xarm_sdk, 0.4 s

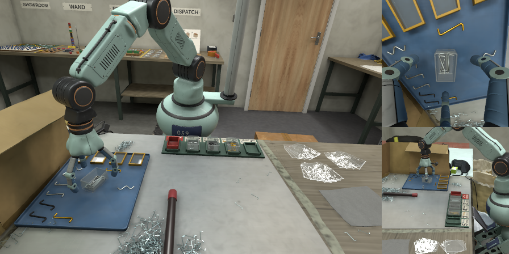R 485 -271 48, -1 0 -100, 75 66 0, 111, tips 0 -65 147, 54 31 147, -54 31 146. Base. Camera 1017 14 488, -89 1 -45, -1 100 4
arm.set_servo_cartesian([484.8, -270.9, 47.6, -179.9, -0.4, 131.5])
arm.set_gripper_position(663)
arm.move_thumb(0.0, -65.1, 146.8)
arm.move_index(54.5, 31.4, 146.6)
arm.move_middle(-53.8, 31.2, 146.4)
base.move(0.0, 0.0, 0.0)

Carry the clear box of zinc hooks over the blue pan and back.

arm.set_servo_cartesian([484.2, -270.4, 35.5, -180.0, -0.3, 131.5])
arm.set_gripper_position(486)
arm.move_thumb(0.0, -53.8, 146.9)
arm.move_index(38.7, 21.9, 146.8)
arm.move_middle(-37.8, 21.7, 146.6)
